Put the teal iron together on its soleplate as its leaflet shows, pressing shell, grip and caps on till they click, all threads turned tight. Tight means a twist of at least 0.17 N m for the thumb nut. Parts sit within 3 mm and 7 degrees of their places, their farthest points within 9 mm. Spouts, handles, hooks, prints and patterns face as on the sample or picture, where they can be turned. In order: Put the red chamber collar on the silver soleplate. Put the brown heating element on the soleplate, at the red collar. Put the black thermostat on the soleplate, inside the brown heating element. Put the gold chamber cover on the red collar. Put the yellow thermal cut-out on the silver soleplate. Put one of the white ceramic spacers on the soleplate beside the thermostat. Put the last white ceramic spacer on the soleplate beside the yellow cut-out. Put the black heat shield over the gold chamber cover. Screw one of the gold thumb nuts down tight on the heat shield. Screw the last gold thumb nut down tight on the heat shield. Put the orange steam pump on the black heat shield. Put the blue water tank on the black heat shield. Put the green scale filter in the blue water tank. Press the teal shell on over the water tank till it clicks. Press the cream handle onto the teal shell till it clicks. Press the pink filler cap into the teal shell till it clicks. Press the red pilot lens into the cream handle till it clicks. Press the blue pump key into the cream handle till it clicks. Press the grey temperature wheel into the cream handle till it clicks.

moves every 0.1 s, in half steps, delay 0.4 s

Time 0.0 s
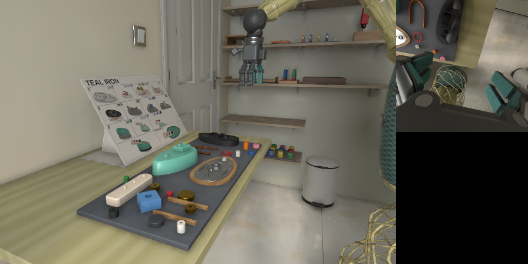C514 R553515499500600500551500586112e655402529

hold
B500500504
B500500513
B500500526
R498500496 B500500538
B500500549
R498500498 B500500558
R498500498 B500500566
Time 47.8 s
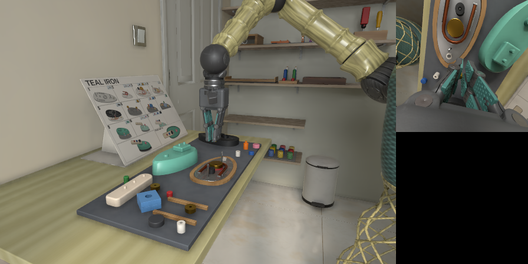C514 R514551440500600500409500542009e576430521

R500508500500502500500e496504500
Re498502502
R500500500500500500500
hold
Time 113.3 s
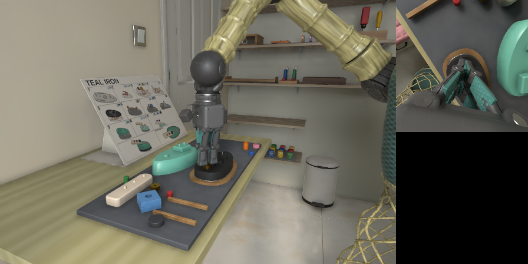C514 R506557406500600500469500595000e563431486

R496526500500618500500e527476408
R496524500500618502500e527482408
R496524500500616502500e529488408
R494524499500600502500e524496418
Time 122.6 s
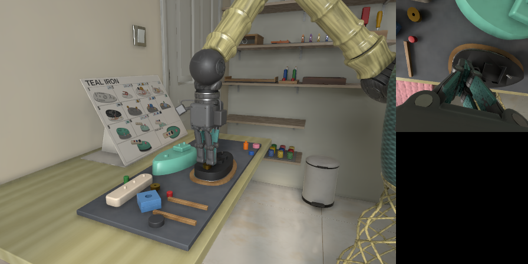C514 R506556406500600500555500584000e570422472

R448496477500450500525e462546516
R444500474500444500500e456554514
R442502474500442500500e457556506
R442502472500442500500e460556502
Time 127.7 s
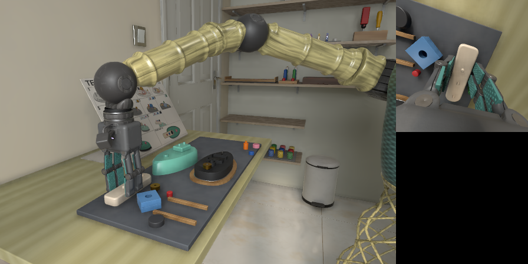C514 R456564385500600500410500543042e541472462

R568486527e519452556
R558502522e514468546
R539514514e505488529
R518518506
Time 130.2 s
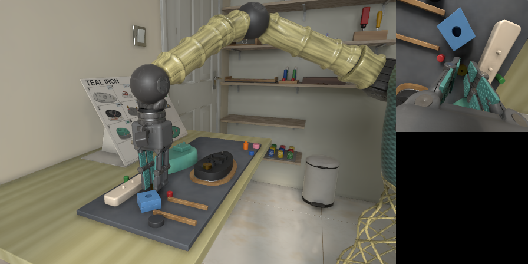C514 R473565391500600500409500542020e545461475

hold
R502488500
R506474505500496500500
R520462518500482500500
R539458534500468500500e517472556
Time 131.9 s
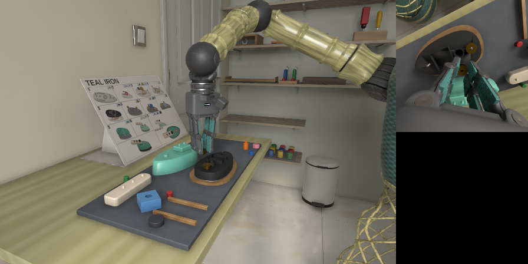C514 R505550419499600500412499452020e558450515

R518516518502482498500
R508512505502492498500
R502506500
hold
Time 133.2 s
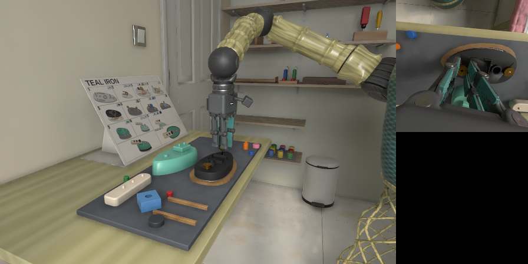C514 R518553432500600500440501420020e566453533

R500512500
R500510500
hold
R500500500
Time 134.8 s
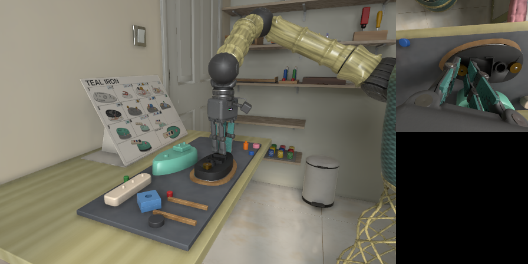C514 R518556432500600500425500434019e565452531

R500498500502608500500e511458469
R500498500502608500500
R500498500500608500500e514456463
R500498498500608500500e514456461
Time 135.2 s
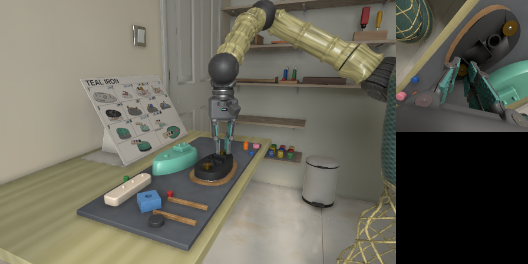C514 R518557432500600500400500504019e567446528

R500498498502608500500e515454453
R500496498502610500500
R500496500500610500500e521450446
R498496500500608500500e520452442
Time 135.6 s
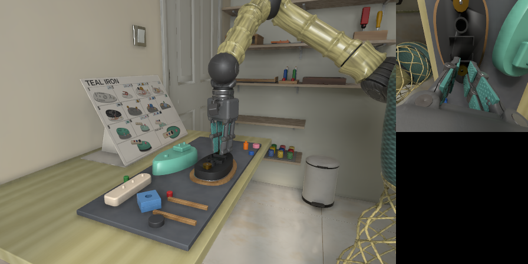C514 R518557432500600500435500576019e570437520

R498496500500608500500e522452436
R498496500502608500500e523452430
R500496498502608502500
R500496500500608502500e526456420
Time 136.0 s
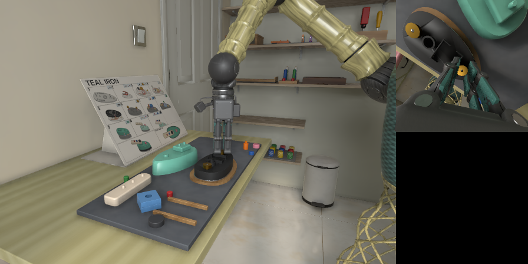C514 R519557432500600500512500599019e574426509

R498496500500608500500
R498496500500594500500e523470430
R500496498502570502510
R500498500502518502500
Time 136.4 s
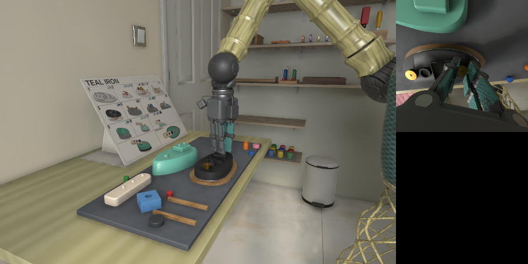C514 R519557432500600500581500558019e578416494

R500498500500464500500e493510531
R500502502500422500500e479526570
R500502502500396500500
R502502498500384500500e471544588
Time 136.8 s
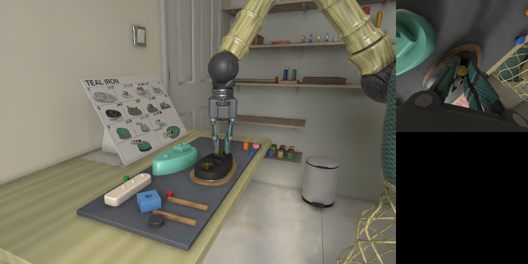C514 R519557432500600500600500492021e583409478

R502500498500382500500
R502502500500384498500e474552580
R502502500500384498500e474556576
R500502500500386500500e477554568
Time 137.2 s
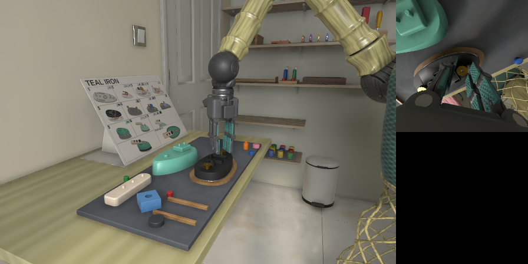C514 R518557432500600500591500542030e580414490

R500500498500388500500
R502500498500390500500e481550552
R502500498500390500500
R502502500500390500500e484550543
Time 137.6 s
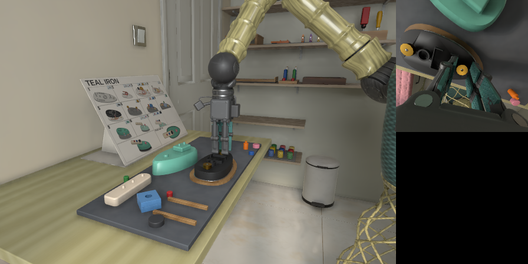C514 R519557432500600500535500594030e574425508

R500500498500392500500
R500500498500394500500e487544535
R502500498500394498500
R502502500500394498500e489540527
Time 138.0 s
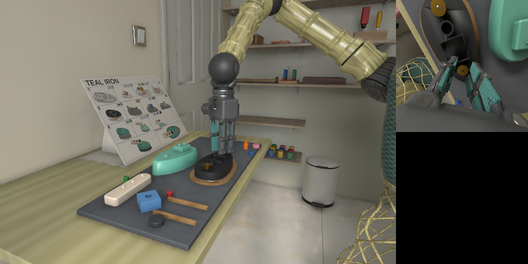C514 R518557432500600500443500582030e570436519

R500500500498394500500
R500500498498394500500e492536523
R500500498500396500500
R500502498500398500500e492532517
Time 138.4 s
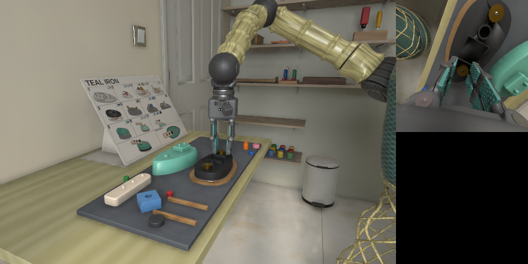C514 R519557432500600501401500514030e567445527

R502500498500398500500
R502500500498398500500e496528518
R500498500498398500500e494530516
R500500500500398500500
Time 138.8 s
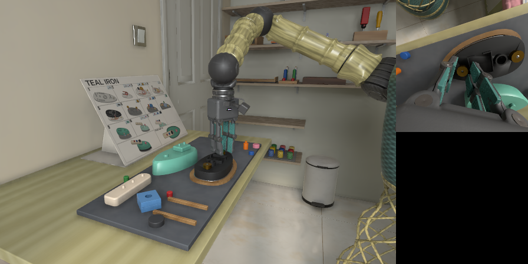C514 R518557432500600500421500439030e565453531

R500500500500400500500e495528512
R502500498500400500500
R500500498500400500500e495526512
R500500498500410500500
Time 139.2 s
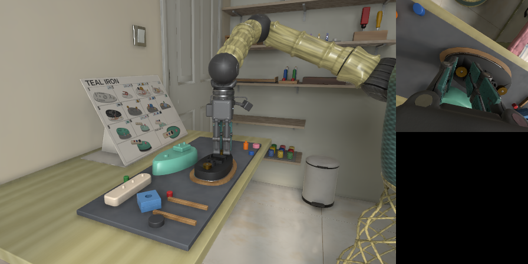C514 R518556432500600500487500401030e564459535

R500502498500424500486
R502500500500454500500
R502500500500484500500
hold
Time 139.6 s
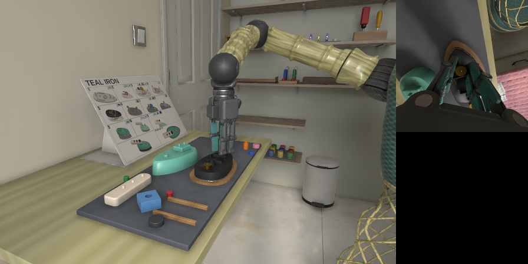C514 R518556432500600500551500414030e563465537

hold
R502500500500500498495
hold
hold
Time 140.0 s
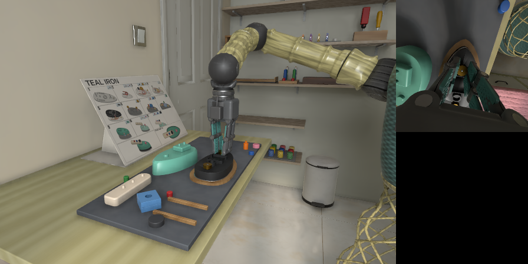C514 R518557432499600500584501446020e562466538

R502500500500530500500e500500500
R502500500500562500500
R502498500500584500500e503484492
R502498500500596500500
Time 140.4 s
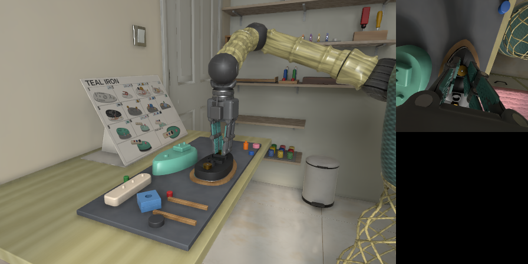C514 R518557432500600500585500447019e562467538

R502498500500602500500e505476490
R502498500502604500500
R502498500502604498500e503474486
R502498500502604498500
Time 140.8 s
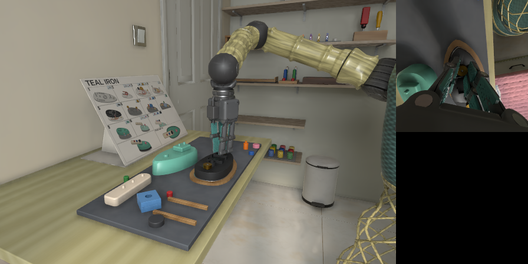C514 R518557432500600500558500419019e563465537

R502498500500604500500e506474484
R502498500502604500500
R502498500502604500500e506470482
R502498500502606500500
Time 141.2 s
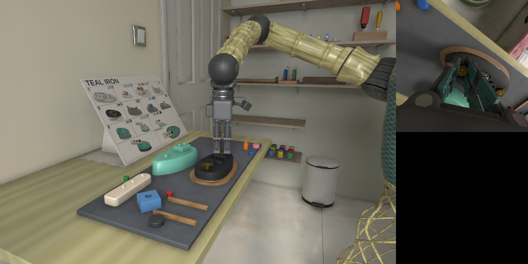C514 R518557432500600500476500403019e564459535

R500498500502606500500e508468481
R500498500502606500500
R500498500500606500500e511462475
R500496500500606500500e511460475
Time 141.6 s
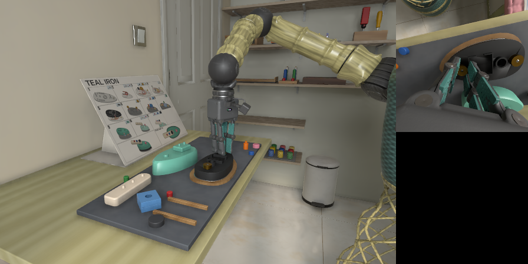C514 R518557432500600500414500448019e565453532

R500496500502606500500e511460471
R500496500502608500500
R500496500500610500500e514456463
R500496500500610500500
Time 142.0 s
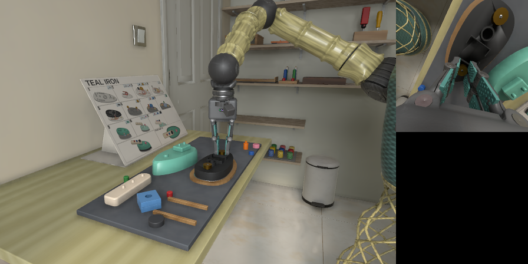C514 R518557432500600500403500526019e567446527

R500496500500610500500e517450453
R500496498502612500500e517452449
R500496498502614500500
R500496500500616500500e525446434
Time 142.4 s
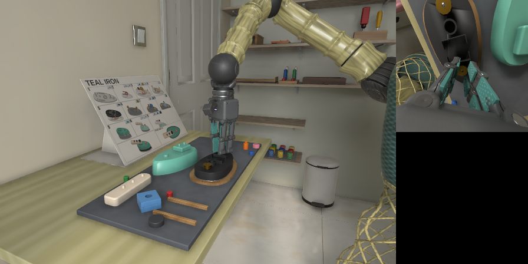C514 R518557432500600500454500589019e570437520

R500496500500616500500e525448430
R500496500500616502500e526450424
R498494500500616502500
R500494500500614500500e528458416
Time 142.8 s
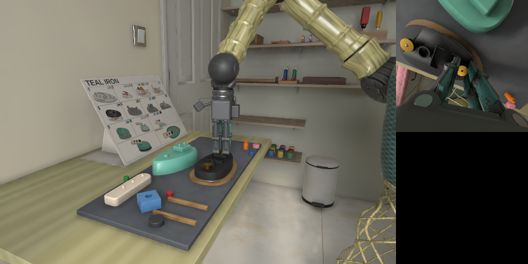C514 R518557432500600500537500593019e574426508

R500496500500596500500
R500496500500568500510e517478447
R500498500502512500500
R500500500502454500500e490514535
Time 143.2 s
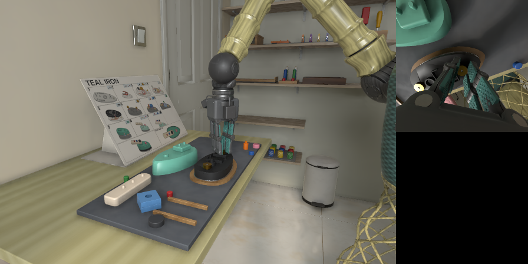C514 R518557432500600500592500540019e579415491

R500502500500414500500
R500502502500392500500e473540586
R502500500500384500500
R502500498500384498500e472550584
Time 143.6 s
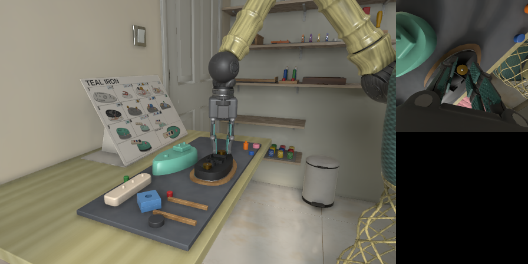C514 R518556431500600500600500495030e582410481

R502502500500384498500e474554578
R500502500500384500500e477556572
R502500498500386500500
R502500498500388500500e481550554
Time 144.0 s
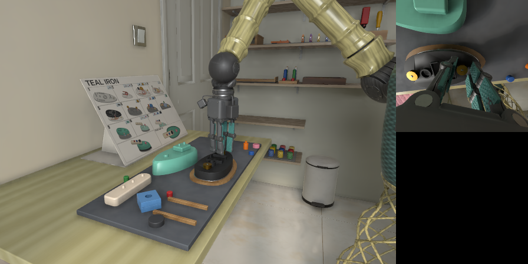C514 R518557432500600500569500573030e577418498

R502502498500388500500
R500502500500390500500e484550545
R500500500500392500500
R502500500500392498500e486546537
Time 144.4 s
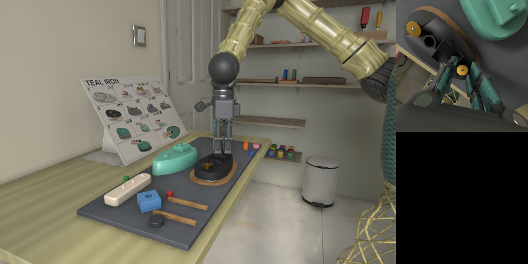C514 R518557432500600500498500600030e572429513

R502500498500394498500
R500502498500394500500e489540527
R500500498498394500500
R500500500500394500500e491538525
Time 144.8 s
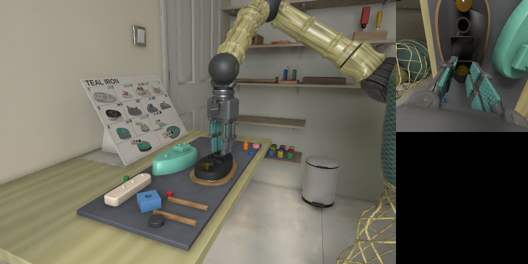C514 R518557432500600500424500565030e569440523

R500500500500396500500
R502502498500396500500e492532519
R502500498498398500500
R500500500498398500500e494530516
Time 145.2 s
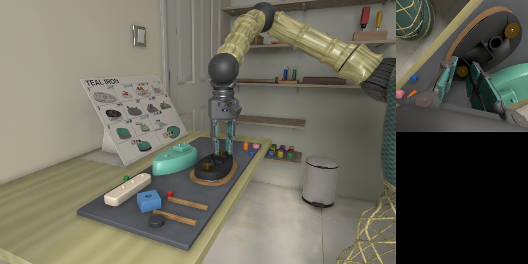C514 R518557432500600500401500490030e566449529

R500500500500398500500
R500500498500398500500e493528511
R500498498500400500500
R502500500500400500500e495528514
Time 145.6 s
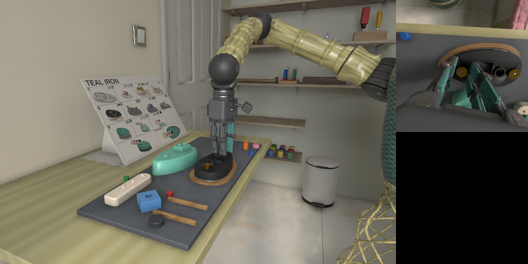C514 R518557432500600500445500416030e565456533

R502502500498398500500
R500500500498400500500
R500500498500412500500e495520506
R500498498500430500486
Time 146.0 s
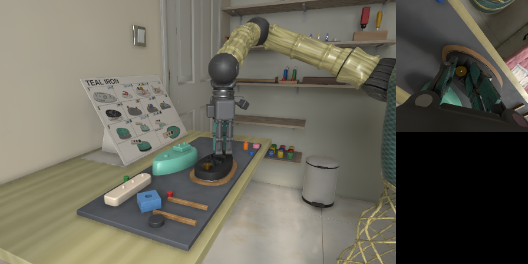C514 R518557432500600500519500402030e563462536

R500500500500460500500
hold
R502500498
hold
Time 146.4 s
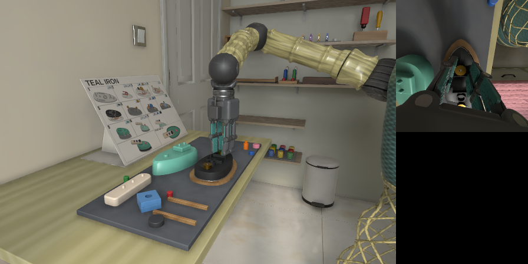C514 R518557431500600500578500437030e563467538

R502500498500502500494
hold
hold
R502500498500528500500
